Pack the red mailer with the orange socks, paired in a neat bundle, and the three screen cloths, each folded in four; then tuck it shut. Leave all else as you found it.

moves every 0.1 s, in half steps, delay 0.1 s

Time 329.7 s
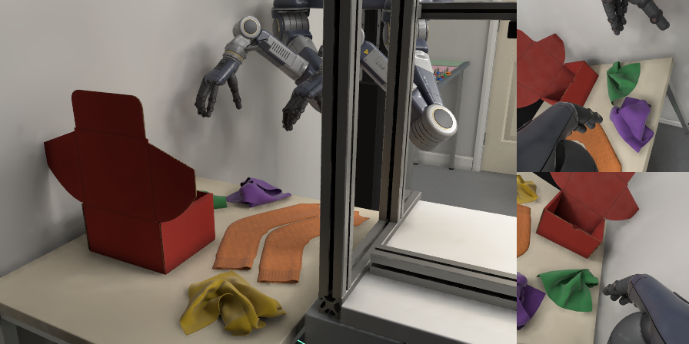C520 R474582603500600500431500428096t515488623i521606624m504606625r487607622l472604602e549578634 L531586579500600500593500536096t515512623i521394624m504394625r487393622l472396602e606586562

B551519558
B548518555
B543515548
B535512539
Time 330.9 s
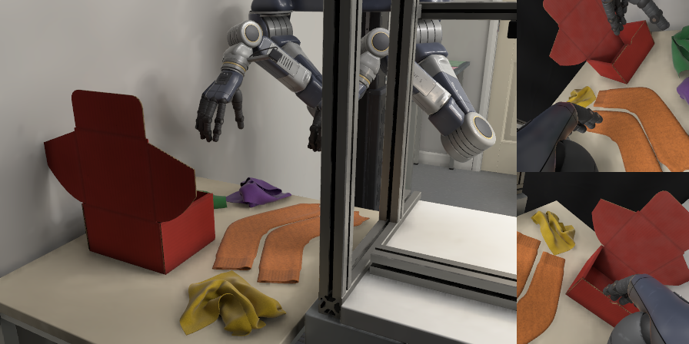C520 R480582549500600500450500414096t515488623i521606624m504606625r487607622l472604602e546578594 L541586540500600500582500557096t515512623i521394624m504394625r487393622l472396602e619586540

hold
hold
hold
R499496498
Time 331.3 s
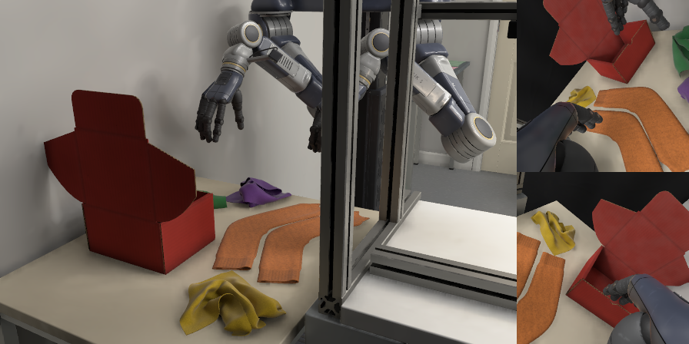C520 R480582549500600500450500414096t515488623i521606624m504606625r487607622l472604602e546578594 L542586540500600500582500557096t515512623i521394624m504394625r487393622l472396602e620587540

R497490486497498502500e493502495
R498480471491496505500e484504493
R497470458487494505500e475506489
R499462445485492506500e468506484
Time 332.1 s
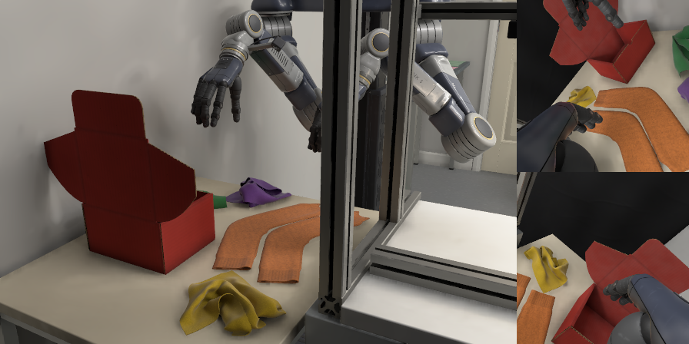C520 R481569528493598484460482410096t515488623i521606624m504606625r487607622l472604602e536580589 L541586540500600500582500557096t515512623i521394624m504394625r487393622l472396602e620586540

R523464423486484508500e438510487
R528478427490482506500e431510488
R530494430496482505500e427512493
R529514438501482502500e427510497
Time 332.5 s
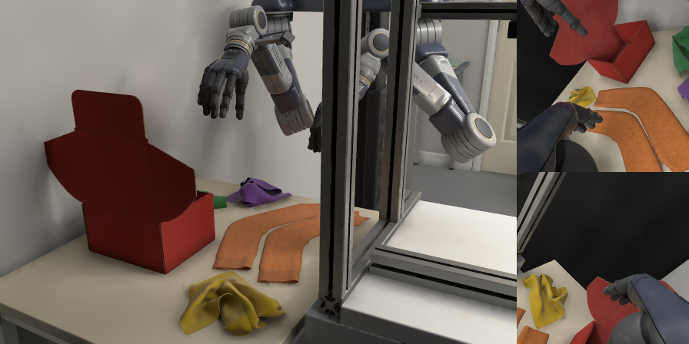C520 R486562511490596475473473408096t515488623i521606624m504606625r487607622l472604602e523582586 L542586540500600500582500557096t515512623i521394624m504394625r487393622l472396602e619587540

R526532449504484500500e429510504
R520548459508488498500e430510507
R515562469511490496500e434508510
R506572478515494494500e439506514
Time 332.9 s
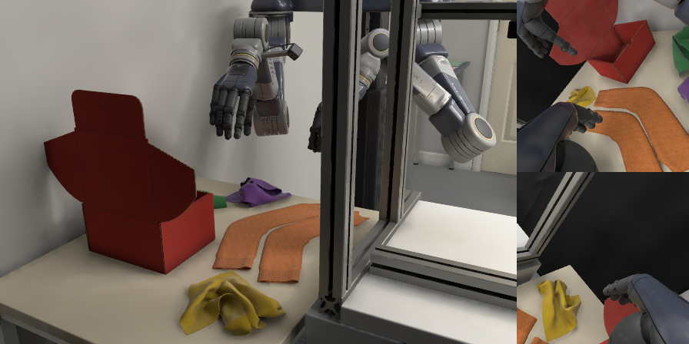C520 R491571500492598480483478404096t515488623i521606624m504606625r487607622l472604602e507584586 L541586540500600500582500557096t515512623i521394624m504394625r487393622l472396602e619587540

R500576488517496493500e444504515
R495574496517498493500e451504514
R492568502515502494500e459504514
R490558506513502495500e466502512
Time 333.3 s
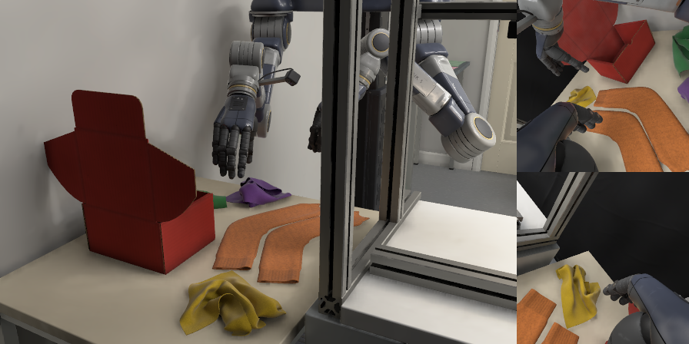C520 R491587497497600492485492402096t515488623i521606624m504606625r487607622l472604602e495585589 L541586540500600500582500557096t515512623i521394624m504394625r487393622l472396602e620587540

R491546508510502494500e474502510
R492532507507502496500e483500507
R498516505503502498500e492500502
hold
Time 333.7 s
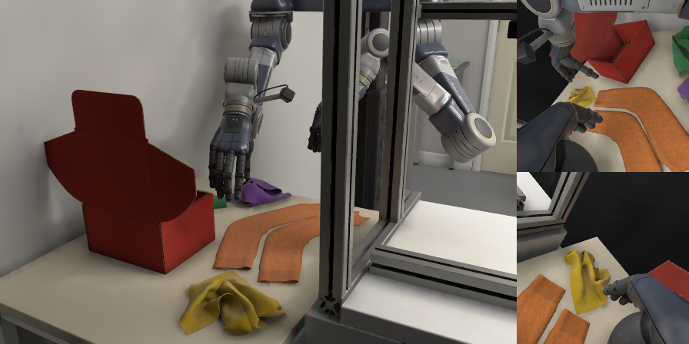C520 R489597499500600500483500402096t515488623i521606624m504606625r487607622l472604602e489585591 L541586540500600500582500557096t515512623i521394624m504394625r487393622l472396602e620586540

hold
hold
R499498503
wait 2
R499498503
R498498505
hold
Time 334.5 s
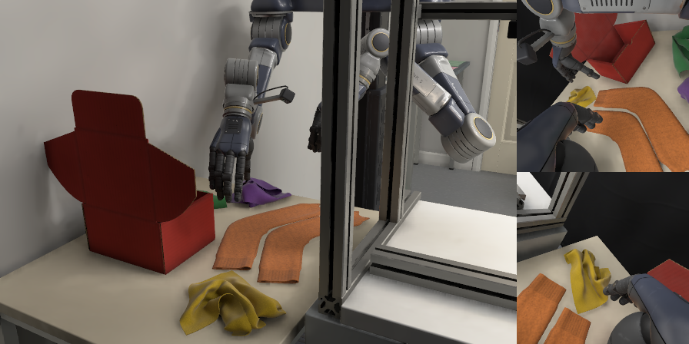C520 R490597499500600500482500402096t515488623i521606624m504606625r487607622l472604602e489585591 L541586540500600500582500557096t515512623i521394624m504394625r487393622l472396602e619587540

hold
R501498502
Rt500501501i500499501m500498500r500498500l500499501 Lt500499500i500501500m500502500r500502500l500501501
R500504500t500506502i500497501 L496508505t500495502i500503501r500503500
R498514501t500503501m500499500r500498500 L492520509500502500500t500497501m500501500r500502500
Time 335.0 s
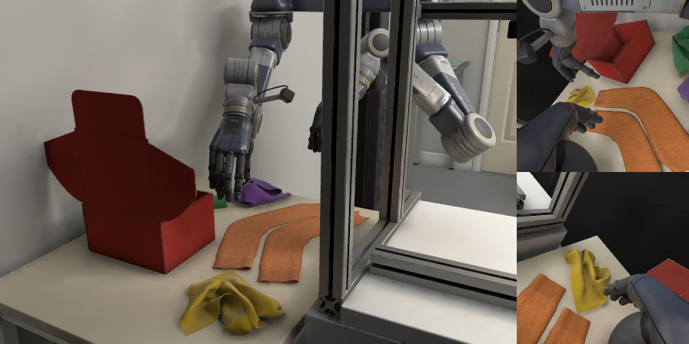C520 R490597499500600500482500402096t515489623i521605625m504605625r488605622l472604603e489585591 L541587540500600500582500557096t515511623i521395624m504395625r487394622l472396603e619587540

R497520499t500505501i500496501r500497500l500498501 L489526513500504500500t500495501i500504501r500503500l500502501
R497520499t500511502i500494501m500498500r500494500l500496502 L489528513t500489502i500507501m500502500r500505500l500504502
R499520498t500503500i500496500m500495500r500496500l500498501 L489528513500502500500t500497500i500504500m500505500l500502501
R499520498t500501499i500497499m500495500r500496500l500499501 L489528513500504500500t500499499i500503499m500505500r500505500l500501501
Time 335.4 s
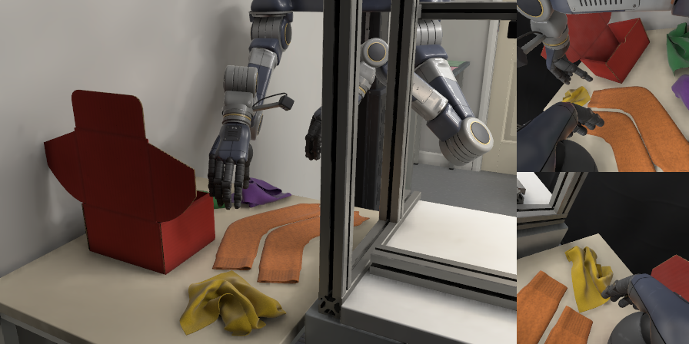C520 R489601498500600500482500402088t515498625i521598626m504604625r488600622l472600604e489586592 L539593542500600500583500556088t515502625i521402626m504396625r488399622l472400604e620590544

R499518498t500499499i500498500m500495500r500496500l500497502 L489526513t500501499i500502500m500505500r500504500l500503502
R499518498t500502500i500497500m500495500r500495500l500499501 L490526515500504500500i500501500m500501500r500504500l500501501
R499520498t500503500i500496500m500495500r500496500l500498501 L490528515t500485501i500508501m500505500r500504500l501505502
R499520498t500502500i500499500m500499500r500496500l501495502 L489528513498502501500t500495500i500504500m500505500r500504500l501503501
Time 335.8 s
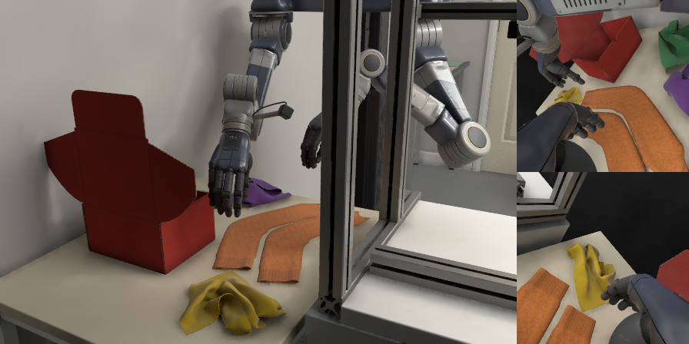C520 R489605497500600500482500402082t515498625i521595626m504597625r488595622l472599605e490588593 L537599545500600500585500553084t515502624i521404626m504401625r488404622l472401605e621593548

R499520498t500515501i500494501m500497500r500496500l501494502 L488528511498502501500t500497500i500504500m500505500r500504500l500505502e508506514
R499520498t500504500i500495500m500495500r500496500l500497501 L489526513500504500500t500501499i500502499m500505500r500504500l499502501
R499520498t500502500i500497500r500496500l499498501 L489526513t500498500i500503500m500505500r500504500l499502501
R499518498t500499499i500498499m500495500r500495500l499499500 L489528513500504500500t500497500i500504500m500505500r500505500l500502500
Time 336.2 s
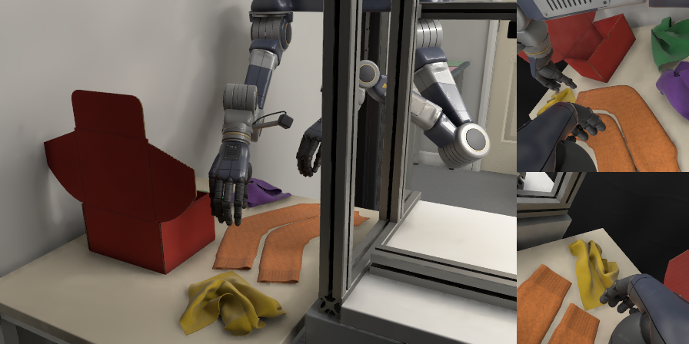C520 R489610496500600500482500402068t515507625i521589626m504592625r488590622l473590609e490589594 L534605547500600500586500551071t515496625i521411625m504408625r488410621l473410609e622595552

R497518499t500502499i500497499m500495500r500496500l500498500 L489528513t500496500i500504500m500505500r500504500l500503500
R497520499i500496500m500495500r500496500l500497500 L489528513500502500500t500495500i500502500m500501500r500505500l500504500
R497520499t500504500i500495500m500495500r500496500l500497500 L489528513500502500500t500483499i500508500m500505500r500504500l500503500
R498520497i500498500m500499500r500495500l500496500 L489526513500504500500t500497500i500505500m500505500r500504500l500504500
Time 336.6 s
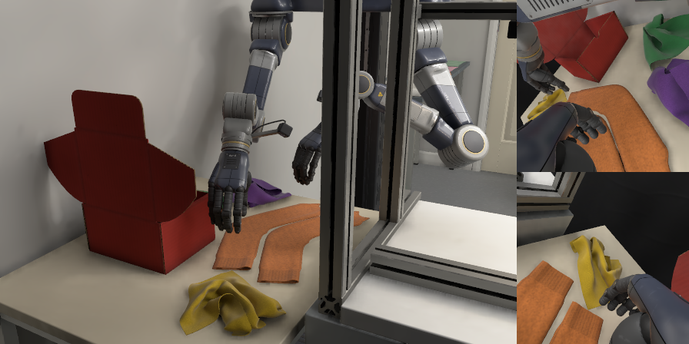C520 R488615496500600500482500402063t515508624i521586625m504586625r488585622l473587609e491589595 L532611549500600500587500550062t515490625i521415625m504413625r488415621l473414609e623597555

R498520497t500515500i500492500m500497500r500496500l500496500 L489526513t500499500i500504500r500504500l500503500
R499518498t500504500i500495500m500495500r500496500l500496500 L489528513498502501500t499500500i500501500m500501500r500504500l500504500
R499520498t500504500i500495500r500496500l500496500 L489528513498504501500t501485498i500507499m500502499r500504500l500503500
R499520498t500501500i500496500m500495500r500495500l500496500 L489528513500504500500t500497500i500505500m500505500r500504500l500504500
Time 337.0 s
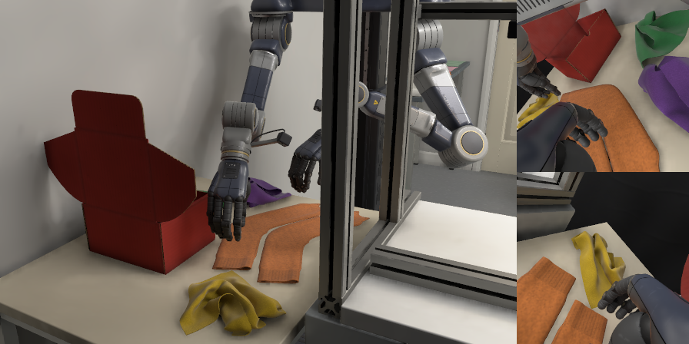C520 R488619495500600500482500402048t515517624i521579625m504582625r488580622l473581609e491590595 L529617552500600499588500548050t515484624i521420625m504417625r488420622l473419609e624597557

R499518498t500503500i500496500m500495500r500496500l500496500 L489528513t500499500i500504500r500504500l500504500
R497518499m500495500 L489526513500502500500m500504501
R497512499t500508499i500496500m500498500 L492518509t500499500m499500500
Rt499500500i500499500m500499500 Lt500492499i500504500m500501500
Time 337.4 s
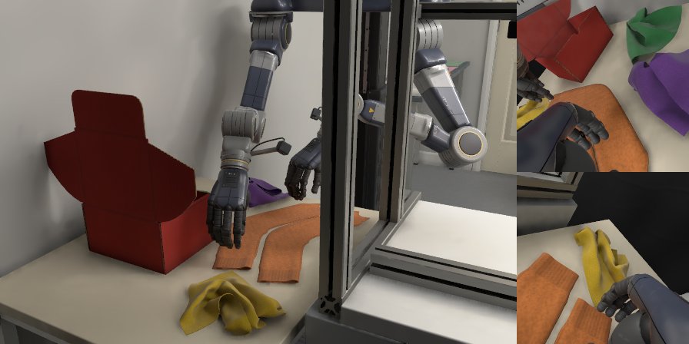C520 R487624494500600500482500402041t515519624i521574625m504576625r488576622l473577609e491590596 L527623554500600500589500546041t515480624i521425625m504423625r488424622l473423609e624598558

R501500502t500499500m500499500 Lt500499500i500501500
L502498503t500503500i500499500m500503500
Ri500501500 Li500498500m500503500
L501500502
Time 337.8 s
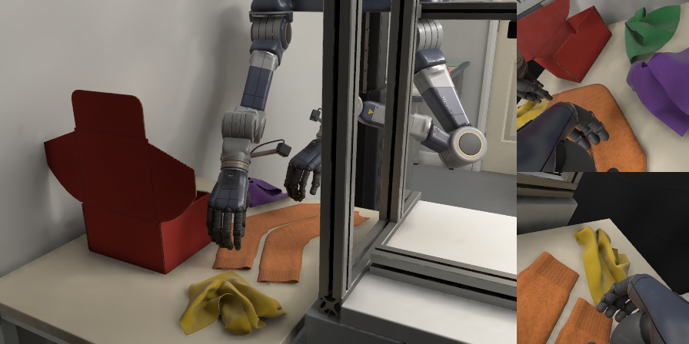C520 R487624494500600500482500402040t515519624i521574625m504575625r488575622l473577609e491590596 L527624554500600500589500546039t515479624i521426625m504424625r488425622l473423609e624598558

R499508503 L501510502
R499520503 L501522502499500503500
R501530502497500499500 L503530501
R501530502 L503532501
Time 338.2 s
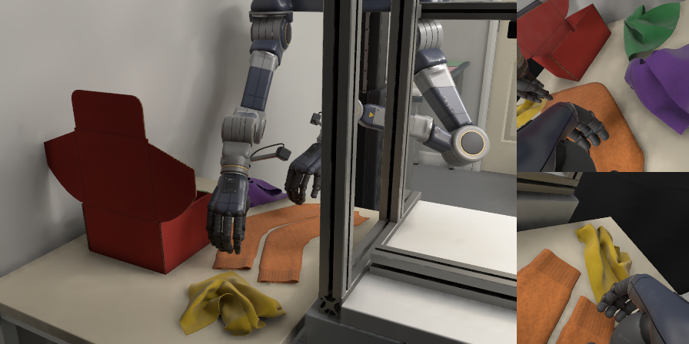C520 R487627494500600500482500402040t515519624i521574625m504575625r488575622l473577609e492591596 L527627554499600500589501546040t515481624i521426625m504426625r488425622l473423609e625597558

R500524504498500501500 L501524502498502501500
R499510503 L501514502
R501506502 L501508502
R501504502 L499506503
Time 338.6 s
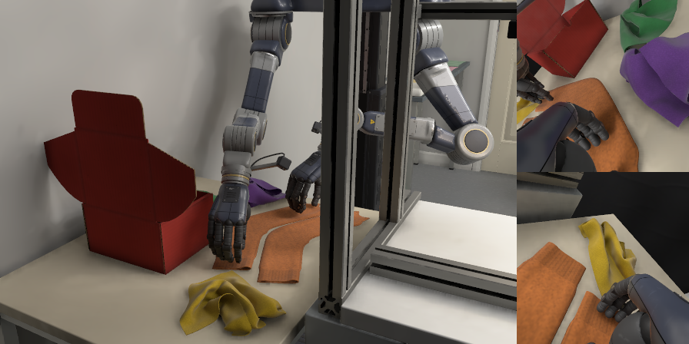C520 R487632494500600499482499402040t515519624i521574625m504575625r488575622l473577609e492592598 L527632554499600499589502545040t515481624i521426625m504426625r488425622l473423609e628596558

R499504503 L499504503
R499504503 L501504502
L501504502
hold
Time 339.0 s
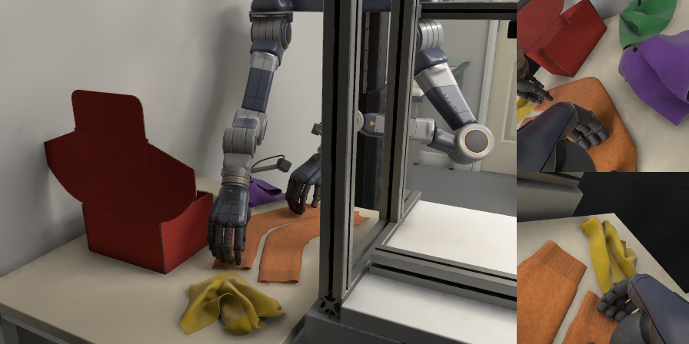C520 R487633494500600499482499402040t515519624i521574625m504575625r488575622l473577609e492592598 L527633554499600499589502545040t515481624i521426625m504426625r488425622l473423609e628596558

hold
R501502502
R499504503 L499502503
hold
L501502502t500500501
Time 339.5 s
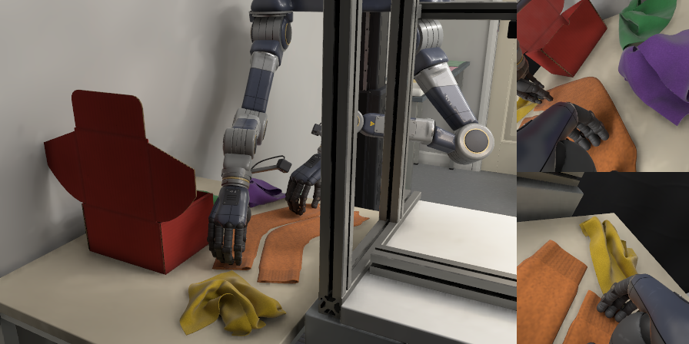C520 R487633494500600498482498402040t515519624i521574625m504575625r488575622l473577609e492592598 L527633554499600499589502545040t515481624i521426625m504426625r488425622l473423609e628596558

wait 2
Li501500500
hold
Rm499500500
Ri500499500m499499500r500499500 Lt500498500i500501500r500501500l500501500
Rt500506500i500497500m500498500r500494500l500494500 L498504501t500495499i499502500m500501500r500507500l500506500
R500502504t501518497i500491499m501495499 Lt501488497i499505499m500503499
R501502506t503531490i500484496m501492497r500495500l500495500 L497504499t502477494i499511498m500506499
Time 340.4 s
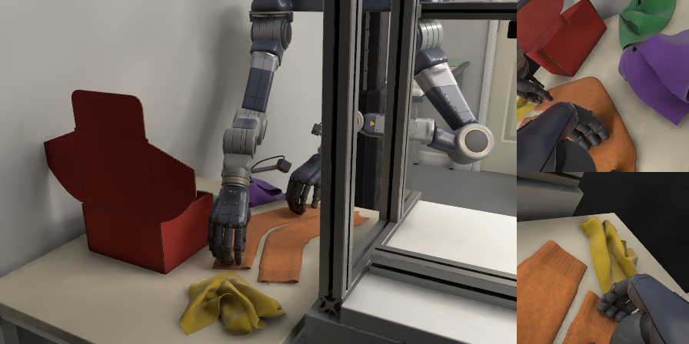C520 R487633494500600499482499402038t515520624i521573625m504574625r488574622l473575609e492592598 L527633554499600499589502545038t515480625i521426625m504426625r488427622l472425609e628596558

R501502506t504537485i500480494m500488497r500495500l500496500 L496502497t503468489i500517496m500509498l500502500
R501500506t503525489i500485495m500490498r500494500l500495500 L496500500t504469486i500519494m500510497r500502500l500503500
R501498506t500507498i499493499m500494500r500494500l500494500 L497500502t502481492i500514496m500509498r500504500l500505500
R501498506t500502501r500495500l500494500 L498500501t501493498i499509497r500506500l500506500
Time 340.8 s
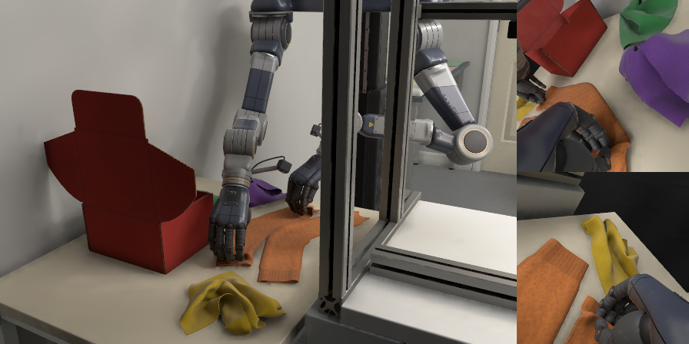C520 R488634494500600499482499402000t517549617i521560623m504562622r488566622l472569609e492593599 L526634553499600499589502545000t517450616i521440623m504435623r488432622l472430609e627597558

R501498506t499498502i499494499m500499501r500495500l500495500 L497500499t500500501i499506499m500502501r500506500l500505500
Rt500496503i500495500r500496500l500496500 L496500500t500501502m500502501r500505500l500505500
R500500504t499493504i500497500m500500501r500496500l500497500 L496500500t499505503i500503500m500501501r500504500l500504500
R501500506i500497500l500497500 L497500499r500503500l500503500
